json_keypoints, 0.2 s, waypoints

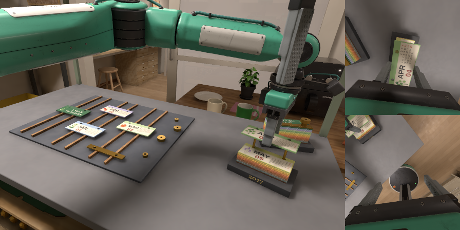R 498 -61 334, 0 0 -100, 0 -100 0, 110. L 725 125 123, 0 0 -100, -94 -35 0, 57. Base. Camera 269 -131 387, 48 76 -43, 86 -51 4
{"right": {"points": [497.8, -61.1, 454.2, 497.6, 3.9, 334.2, 497.5, -126.1, 334.2]}, "left": {"points": [725.3, 125.1, 243.2, 688.9, 111.7, 123.3, 761.0, 138.8, 123.1]}, "base": [0.0, 0.0, 0.000]}

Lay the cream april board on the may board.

{"right": {"points": [497.7, -60.0, 454.2, 497.5, 4.7, 334.1, 497.5, -125.3, 334.3]}, "left": {"points": [725.6, 125.6, 237.3, 694.6, 113.7, 117.3, 756.3, 137.1, 117.3]}, "base": [0.1, 0.0, 0.000]}
